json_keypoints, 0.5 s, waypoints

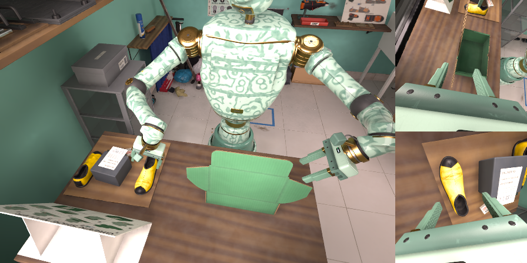R 509 -332 113, 1 -31 -95, 5 -95 31, 93. L 564 224 287, 1 -65 -76, -100 -1 -1, 57. Base. Camera 1017 1 838, -70 -16 -70, -21 98 -1
{"right": {"points": [507.4, -294.7, 227.7, 506.1, -278.2, 96.1, 512.2, -385.1, 130.8]}, "left": {"points": [562.5, 302.0, 378.7, 525.7, 224.1, 286.8, 602.8, 224.8, 287.6]}, "base": [0.0, 0.0, 0.000]}

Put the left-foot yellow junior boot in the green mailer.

{"right": {"points": [500.5, -295.8, 158.2, 499.0, -279.3, 26.7, 506.1, -386.2, 61.4]}, "left": {"points": [574.9, 252.9, 313.4, 566.5, 174.8, 222.0, 587.0, 175.1, 222.2]}, "base": [-0.1, 0.0, 0.000]}
